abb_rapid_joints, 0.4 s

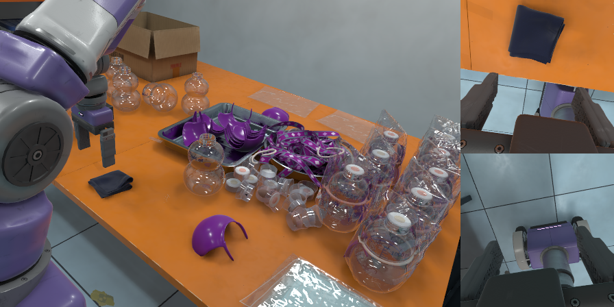R joints -33 53 -13 84 -10 52 31, 492 31 934, 0 0 -100, 0 -100 0, 94. L joints 107 33 -37 114 60 40 -96, -257 450 847, 0 1 -100, 100 -2 0, 94. Torso joints 229. Camera 392 72 1290, -49 71 -50, 78 62 12
T_ROB_R: MoveAbsJ [-32.6,53.1,-12.8,84.3,-10.2,52.1,30.9], vmax, fine, tool0;
T_ROB_R: g_MoveTo 94.0;
T_ROB_L: MoveAbsJ [106.8,32.5,-37.4,113.9,59.6,40.1,-95.7], vmax, fine, tool0;
T_ROB_L: g_MoveTo 93.9;
Set_torso [228.6];

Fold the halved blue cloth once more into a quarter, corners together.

T_ROB_L: MoveAbsJ [99.3,26.1,-36.2,124.1,61.0,32.4,-93.8], vmax, fine, tool0;
